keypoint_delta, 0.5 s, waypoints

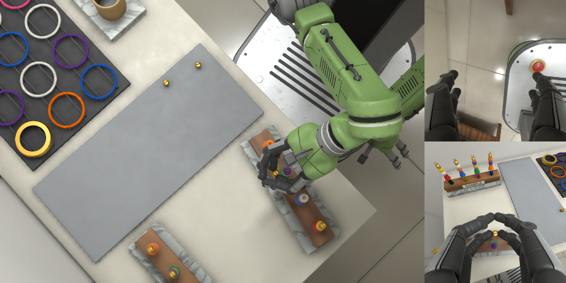R 103 1205 115, -57 77 -30, -47 0 88, 0, tips 18 -7 146, 18 6 146, -18 12 147, -18 -12 147. L 427 1753 245, 18 98 -11, -79 20 57, 126, tips 18 74 147, 18 -74 147, -18 -74 147, -18 74 147. Base. Camera 2146, 0 99 14, 100 0 0

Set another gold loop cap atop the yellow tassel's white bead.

R567503467500499498500499498t500502499i500497498m500493498r500506498 L500500500 B500500500
